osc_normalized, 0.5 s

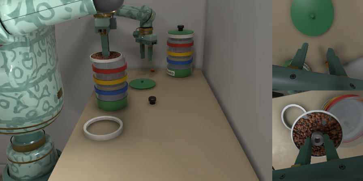R 320 73 1083, 1 0 -100, 0 100 0, 26. L 480 429 947, -1 0 -100, -65 76 1, 42. Base. Camera 432 -853 1324, -1 92 -40, 100 -1 -4

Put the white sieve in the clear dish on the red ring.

[0.000, 0.000, 0.000, 0.000, 0.000, 0.000, 0.61, 0.178, 0.634, -0.308, 0.002, 0.004, 0.397, 0.24, 0.000, 0.000, 0.000]
